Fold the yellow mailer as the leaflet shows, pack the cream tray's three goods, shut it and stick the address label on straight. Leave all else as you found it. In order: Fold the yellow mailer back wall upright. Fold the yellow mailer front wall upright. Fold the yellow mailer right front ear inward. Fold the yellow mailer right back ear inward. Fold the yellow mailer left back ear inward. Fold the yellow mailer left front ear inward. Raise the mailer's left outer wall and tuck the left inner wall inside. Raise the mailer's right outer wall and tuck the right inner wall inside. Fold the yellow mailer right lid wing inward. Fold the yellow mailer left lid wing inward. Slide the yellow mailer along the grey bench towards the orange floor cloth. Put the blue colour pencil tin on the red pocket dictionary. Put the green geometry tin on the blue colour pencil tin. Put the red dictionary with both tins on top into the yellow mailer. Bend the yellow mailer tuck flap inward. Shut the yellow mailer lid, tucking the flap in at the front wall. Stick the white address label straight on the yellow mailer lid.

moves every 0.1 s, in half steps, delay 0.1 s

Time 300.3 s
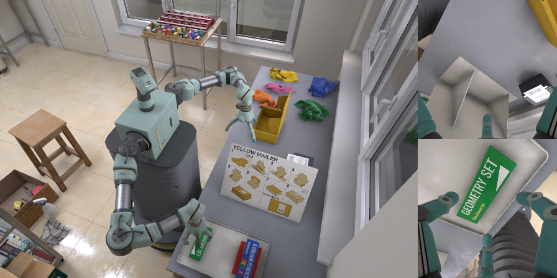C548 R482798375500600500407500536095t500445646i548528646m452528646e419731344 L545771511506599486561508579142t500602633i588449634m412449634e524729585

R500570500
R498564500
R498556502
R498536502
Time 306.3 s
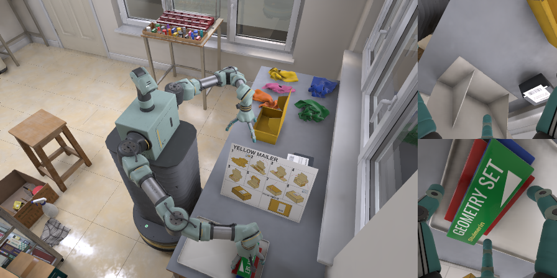C548 R536806355500600500407500536139t500420646i566538647m434539647e466739364 L545771511506599486561508579142t500602633i588449634m412449634e524729585

hold
hold
hold
hold
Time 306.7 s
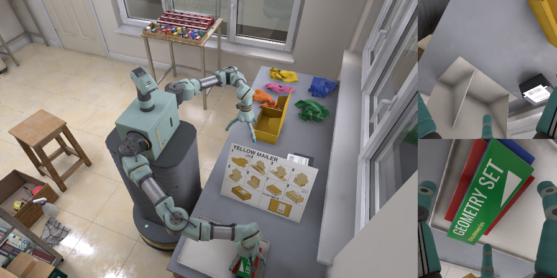C548 R536806355500600500407500536142t500415645i573542645m426542645e466739364 L545771511506599486561508579142t500602633i588449634m412449634e524729585

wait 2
R498498502
R498502502
hold
R498474500
R498442502
R491434504
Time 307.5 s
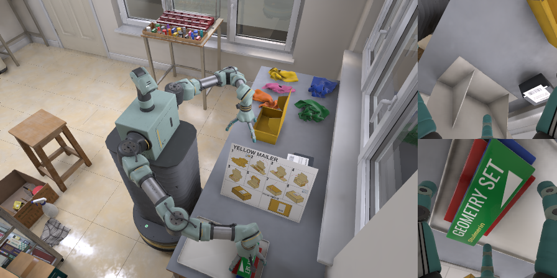C548 R536806355500600500407500536142t500415645i573542645m426543645e466739364 L545771511506599486561508579142t500602633i588449634m412449634e524729585

R482450506
hold
hold
R496496501
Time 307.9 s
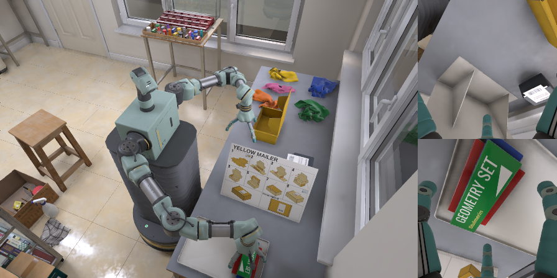C548 R534798356500600500407500536142t500415645i573542645m426543645e464735362 L545771511506599486561508579142t500602633i588449634m412449634e524729585

hold
hold
hold
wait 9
R491522502
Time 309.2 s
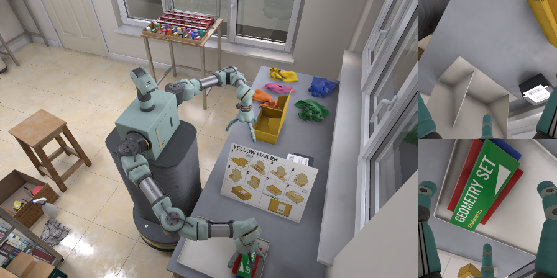C548 R534798356500600500407500536142t500415645i573542645m426543645e463735362 L545771511506599486561508579142t500602633i588449634m412449634e524729585

R487546501
R487564501
R491566502
R496560501
